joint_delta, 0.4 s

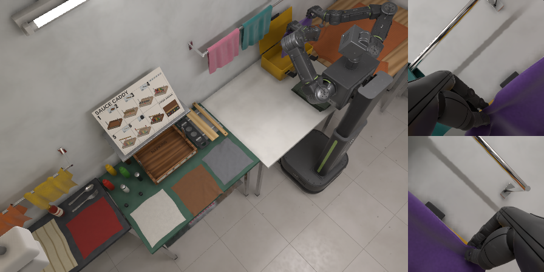R joints 121 73 -115 132 27 -57 82, 546 -260 395, 60 1 -80, 80 0 60, 1, tips 12 29 105, 15 44 106, 4 42 106, -11 39 102, -23 40 92. L joints 129 -1 -118 105 48 -78 120, 546 -94 395, 60 0 -80, -80 0 -60, 2, tips 14 -28 106, 23 -41 105, 4 -44 106, -11 -39 103, -23 -40 92. Torso joints 777. Base. Camera -378 1196 1821, 43 -23 -87, -63 -77 -10

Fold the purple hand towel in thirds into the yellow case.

R499500500499498501501499t503523490i501487495m500494496r500500500l500501500 L499500500499499500500498t502472488i494511495m500508496r500500500l500500500 B500500500
